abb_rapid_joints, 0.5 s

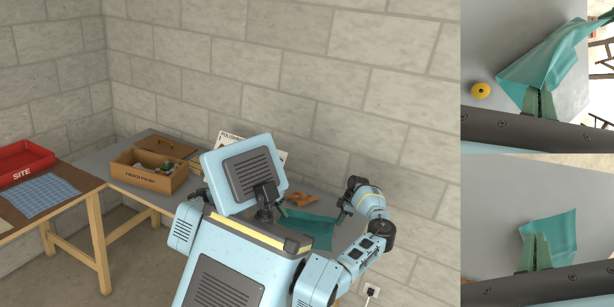R joints 132 23 -95 61 113 -98 -72, 608 -165 87, -22 15 -96, -92 -35 15, 2. L joints 95 35 -51 109 86 -78 -137, 519 63 81, 12 -64 -76, -39 -73 56, 2. Torso joints 333. Base. Camera -804 -409 1137, 75 45 -48, 54 -84 6
T_ROB_R: MoveAbsJ [131.8,23.4,-95.3,60.5,113.1,-97.7,-71.6], vmax, fine, tool0;
T_ROB_R: g_MoveTo 1.7;
T_ROB_L: MoveAbsJ [95.1,35.4,-50.5,108.8,86.1,-78.5,-137.0], vmax, fine, tool0;
T_ROB_L: g_MoveTo 1.8;
Set_torso [333.3];
Set_base [0.0,0.0,0.0];

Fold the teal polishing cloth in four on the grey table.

T_ROB_R: MoveAbsJ [129.6,22.7,-95.7,60.4,113.8,-98.7,-68.0], vmax, fine, tool0;
T_ROB_R: g_MoveTo 2.8;
T_ROB_L: MoveAbsJ [92.9,35.7,-50.4,105.5,89.9,-79.0,-145.2], vmax, fine, tool0;
T_ROB_L: g_MoveTo 2.9;
Set_base [0.1,0.0,0.0];
